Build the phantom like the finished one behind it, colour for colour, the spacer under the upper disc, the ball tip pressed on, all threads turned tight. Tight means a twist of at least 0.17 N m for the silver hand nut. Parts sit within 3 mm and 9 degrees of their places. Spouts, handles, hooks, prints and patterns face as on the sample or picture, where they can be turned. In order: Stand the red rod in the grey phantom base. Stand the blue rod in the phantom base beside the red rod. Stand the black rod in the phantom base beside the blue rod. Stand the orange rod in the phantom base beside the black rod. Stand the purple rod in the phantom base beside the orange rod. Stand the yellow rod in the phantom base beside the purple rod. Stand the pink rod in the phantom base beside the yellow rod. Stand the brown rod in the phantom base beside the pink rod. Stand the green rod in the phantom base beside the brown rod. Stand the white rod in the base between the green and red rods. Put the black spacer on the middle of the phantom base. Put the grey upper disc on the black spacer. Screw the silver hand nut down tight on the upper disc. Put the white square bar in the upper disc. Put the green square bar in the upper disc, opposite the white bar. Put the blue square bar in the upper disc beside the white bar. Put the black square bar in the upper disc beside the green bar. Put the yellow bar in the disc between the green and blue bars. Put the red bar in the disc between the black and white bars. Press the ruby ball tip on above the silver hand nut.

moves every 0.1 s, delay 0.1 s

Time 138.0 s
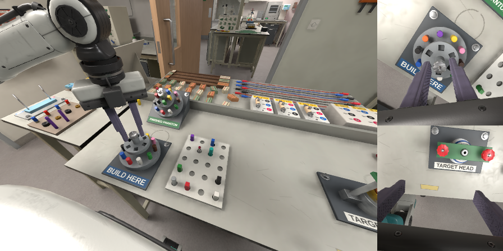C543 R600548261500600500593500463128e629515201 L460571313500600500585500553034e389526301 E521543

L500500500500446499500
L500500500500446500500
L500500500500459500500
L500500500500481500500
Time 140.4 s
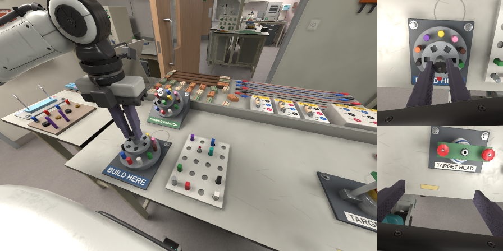C543 R601547261500600500593500463128e629515201 L460571313500600500597500476023e389527301 E521543

L501500501500554500500
L501500501500554499500
L501500500500554499500
L502500500500554499500e500500500
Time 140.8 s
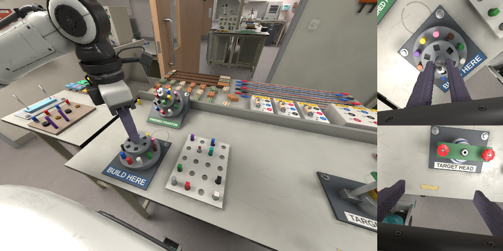C543 R601547261500600500593500463128e629515201 L459571313500600500549500413023e390528302 E521543

L502500500500554499500
L502500500500554499500
L502500500500554500500
L502500500500554500500
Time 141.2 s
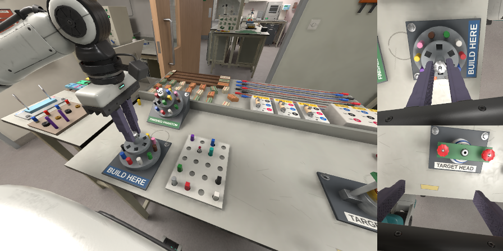C543 R601548261500600500593500463128e629515201 L459571313500600500468500405023e390529302 E521543

L502500499500554499500
L502500499500554499500e500502500
L502500499500554500500
L501500499500554500500
